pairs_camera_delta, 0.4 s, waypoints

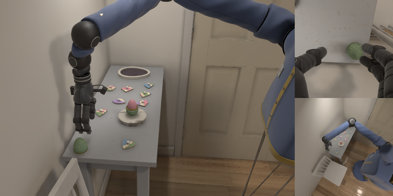R -232 93 1027, 0 87 50, -9 49 -86, 73, tips 0 -48 177, 15 47 178, -15 47 178. Base. Camera 701, 1 -87 -50

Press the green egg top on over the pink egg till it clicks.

position x=-32 y=+31 z=-22 rotation rx=-0.1 ry=-0.1 rz=+0.1 grip=+1 thumb thumb_x=+0 thumb_y=+0 thumb_z=+0 index index_x=+0 index_y=+0 index_z=+0 middle middle_x=+0 middle_y=+0 middle_z=+0 | base forward=+0 left=+0 turn_left=+0.0
